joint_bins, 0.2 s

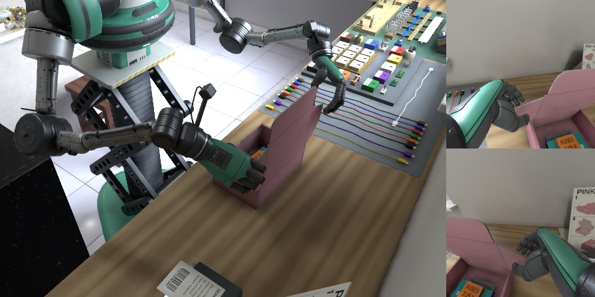R joints 25 37 -15 106 55 -59 42, 557 -163 951, 8 66 -75, 99 -10 1, 27, tips 15 26 124, 21 67 125, 4 68 125, -13 68 122, -27 70 109. L joints 28 25 -8 98 55 -68 27, 574 153 950, 0 -67 -74, -100 0 0, 27, tips 15 -27 125, 21 -69 126, 4 -67 125, -13 -68 121, -28 -71 110. Torso joints 278. Base. Camera 846 -684 1535, -43 61 -67, 81 59 2

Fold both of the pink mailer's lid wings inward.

130 123 123 131 115 126 140 53 128 130 128 128 125 128 128 126 128 128 126 128 128 125 128 127 124 123 133 118 130 138 47 128 125 128 128 131 129 128 131 128 128 130 128 128 130 128 128 128 128 128
